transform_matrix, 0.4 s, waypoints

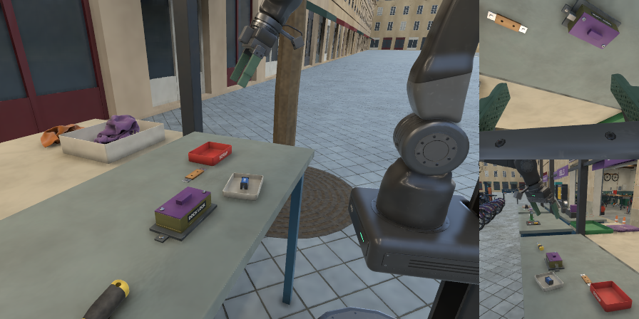R 491 -70 325, 46 17 -87, -34 94 1, 110. Base. Camera 365 643 404, 16 -91 -38, -99 -17 0
matrix: -0.821 -0.338 0.460 0.491 -0.291 0.941 0.172 -0.070 -0.491 0.007 -0.871 0.325; gripper: 0.110
base: 0.000 0.000 0.000

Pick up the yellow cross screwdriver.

matrix: -0.957 0.049 0.287 0.517 0.082 0.991 0.103 0.015 -0.279 0.122 -0.952 0.287
